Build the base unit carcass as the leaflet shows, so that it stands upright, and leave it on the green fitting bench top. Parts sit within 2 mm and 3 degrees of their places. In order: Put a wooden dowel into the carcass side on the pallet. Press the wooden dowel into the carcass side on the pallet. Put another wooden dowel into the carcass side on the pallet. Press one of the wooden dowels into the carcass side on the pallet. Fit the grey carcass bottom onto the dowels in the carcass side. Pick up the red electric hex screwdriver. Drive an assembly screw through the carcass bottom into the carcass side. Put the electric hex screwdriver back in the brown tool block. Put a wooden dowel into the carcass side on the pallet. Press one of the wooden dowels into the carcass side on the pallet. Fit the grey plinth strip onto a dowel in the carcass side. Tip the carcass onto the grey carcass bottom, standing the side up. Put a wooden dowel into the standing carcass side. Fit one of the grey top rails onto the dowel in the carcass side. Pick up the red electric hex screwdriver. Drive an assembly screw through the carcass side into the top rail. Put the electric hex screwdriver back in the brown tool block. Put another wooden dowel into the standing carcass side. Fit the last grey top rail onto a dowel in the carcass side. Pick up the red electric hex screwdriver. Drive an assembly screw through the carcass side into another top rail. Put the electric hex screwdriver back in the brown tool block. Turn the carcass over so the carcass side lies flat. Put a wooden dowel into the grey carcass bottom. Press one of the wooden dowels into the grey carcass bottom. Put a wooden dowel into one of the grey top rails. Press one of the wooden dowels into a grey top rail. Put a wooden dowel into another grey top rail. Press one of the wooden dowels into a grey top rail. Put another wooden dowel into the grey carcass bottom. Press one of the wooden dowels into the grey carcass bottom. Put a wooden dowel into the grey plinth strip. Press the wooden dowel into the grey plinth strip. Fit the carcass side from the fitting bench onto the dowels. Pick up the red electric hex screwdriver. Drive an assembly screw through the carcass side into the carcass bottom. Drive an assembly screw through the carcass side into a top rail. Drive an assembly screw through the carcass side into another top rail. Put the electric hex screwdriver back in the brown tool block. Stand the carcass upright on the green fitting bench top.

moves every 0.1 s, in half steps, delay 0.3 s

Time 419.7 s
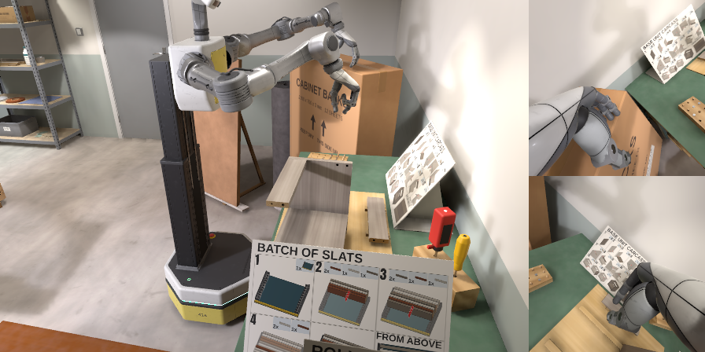C527 R564594570483598504598517498006t516534634i517566636m507547581r489544571e472563526 L592579712483598503408483535067t512491634i524407636m506407635r489406631e523547789

hold
hold
hold
R498518521
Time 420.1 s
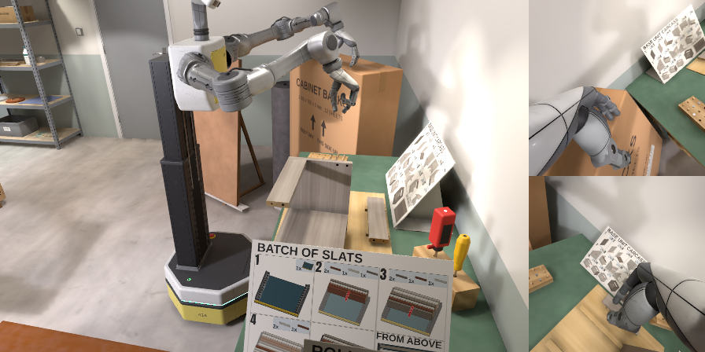C527 R563593571483598504598517498006t516534634i517566636m507547581r489544571e472563526 L592579714483598503408483535067t512491634i524407636m506407635r489406631e523547789

R500538545499498497500
R501556563498496495500
R502568574500496494500
R503574576500496494500
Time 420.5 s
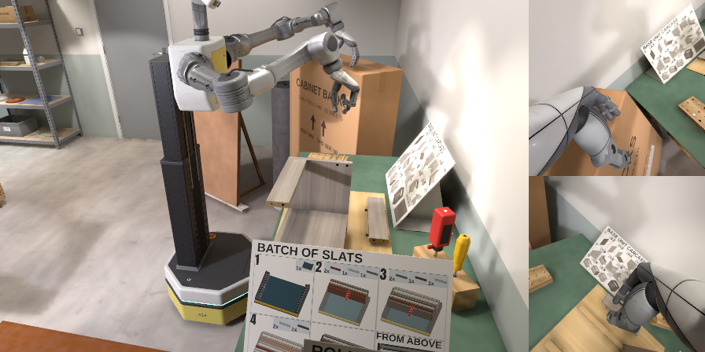C527 R563596574483598504599517498006t516534634i517566636m507547581r489544571e474565526 L592579713483598503408483535067t512491634i524407636m506407635r489406631e523547789

R503572576500496494500
R500572577498496493500
R500572577498496493500
R503572576500496494500
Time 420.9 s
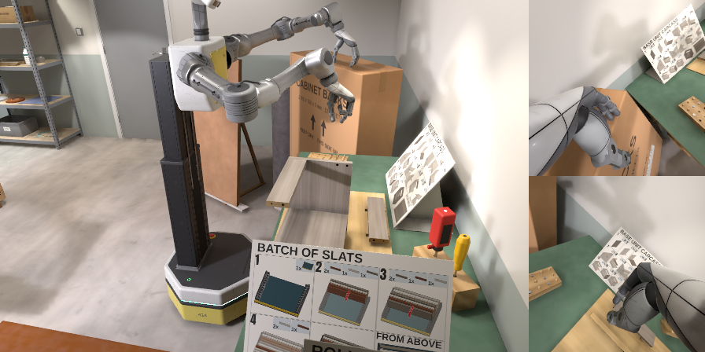C527 R565611590487599503599513501006t516534634i517566636m507547581r489544571e480577531 L592579713483598503408483535067t512491634i524407636m506407635r489406631e523547789

R503574576500496494500
R502572578500496494500
R503572576500496494500
R503572576498496493500e525554551
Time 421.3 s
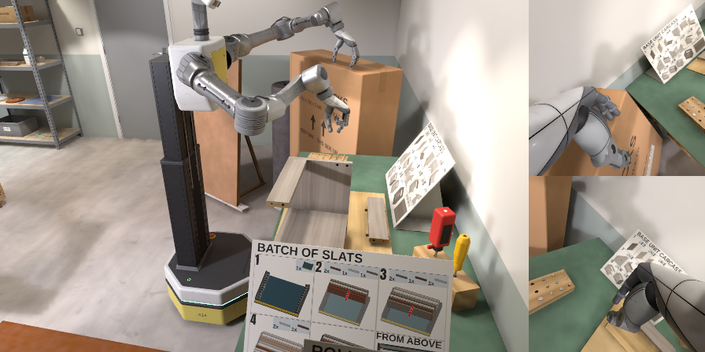C527 R566628607491600502600508504006t516534634i517566636m507547581r489544571e486591539 L592579713483598503408483535067t512491634i524407636m506407635r489406631e523547789

R501572575498496493500
R502572574500496494500
R500570571500496494500
R500566556500496494500
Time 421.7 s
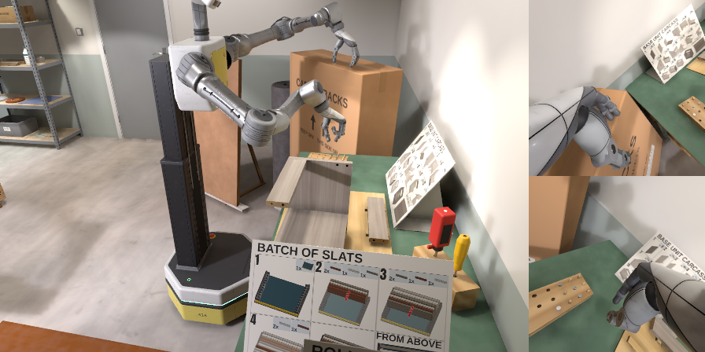C527 R567644624496600500600504507006t516534634i517566636m507547581r489544571e492603551 L592579713483598503408483535067t512491634i524407636m506407635r489406631e523547789

R501560537500498496500
R500552517
R499538504
R496520499
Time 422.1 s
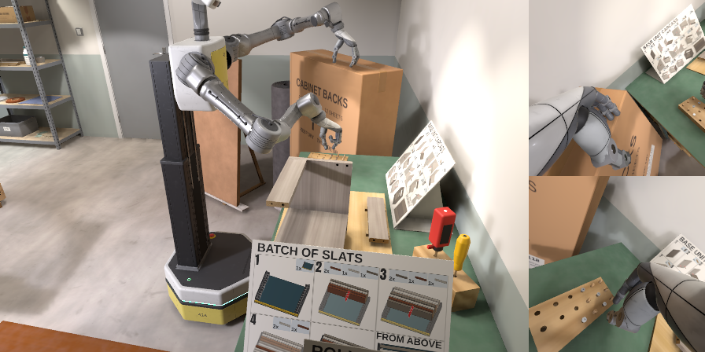C527 R568659638499600500599501510006t516534634i517566636m507547581r489544571e493614561 L592579714483598503408483535067t512491634i524407636m506407635r489406631e523547789

hold
hold
hold
hold
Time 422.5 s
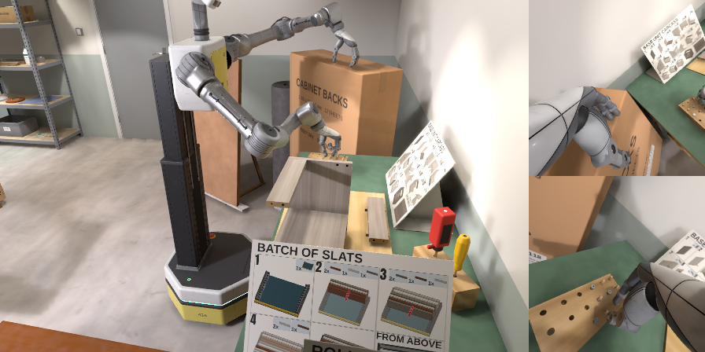C527 R568667640499600500599501510006t516534634i517566636m507547581r489544571e492617563 L592579713483598503408483535067t512491634i524407636m506407635r489406631e523547789

hold
R500498496e505492498
hold
hold
hold
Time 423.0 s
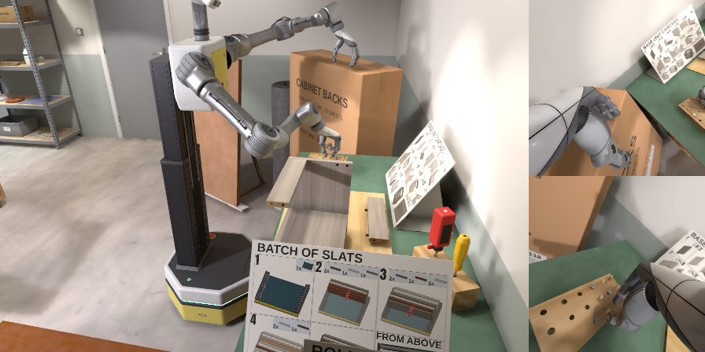C527 R568667640500600500599500510006t516534634i517566636m507547581r489544571e492617563 L592579713483598503408483535067t512491634i524407636m506407635r489406631e523547789

R496510500
R496520500
R496522500
R498518499
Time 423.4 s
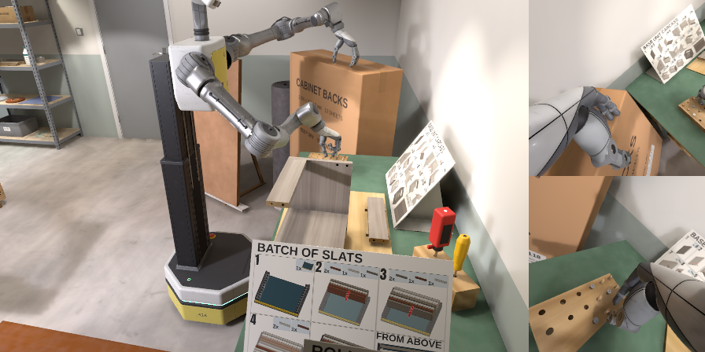C527 R568668639500600500599500510006t516534634i517566636m507547581r489544571e492617563 L592579713483598503408483535067t512491634i524407636m506407635r489406631e523547789

R498510499
R496502499
hold
hold
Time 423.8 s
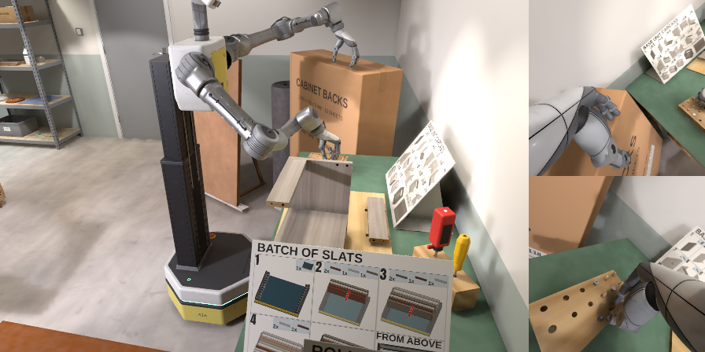C527 R568672640500600500599500510006t516534634i517566636m507547581r489544571e491619564 L592579713483598503408483535067t512491634i524407636m506407635r489406631e523547789

hold
hold
R498500499
hold
R498502499
hold
R498502499i500501500
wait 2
Ri500502500
Rt500501500i500500501
Rt500504500i500497500
hold
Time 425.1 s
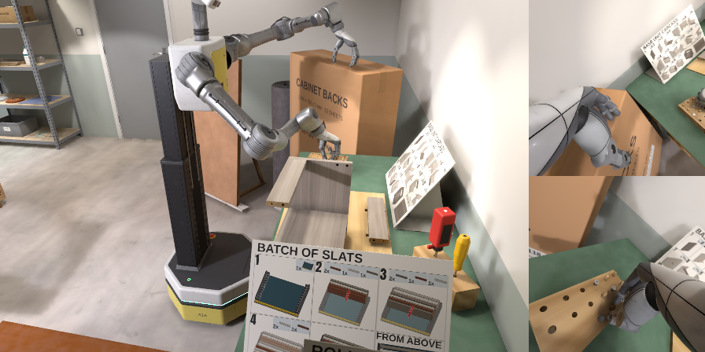C527 R568672640500600500599500510006t516534634i517566635m507547581r489544571e491619564 L592579713483598503408483535067t512491634i524407636m506407635r489406631e523547789

Rt501504500i501494500
Rt501504500
Ri501494500
R496502499t501503500i501492499
Rt500501500i501495499m500500499
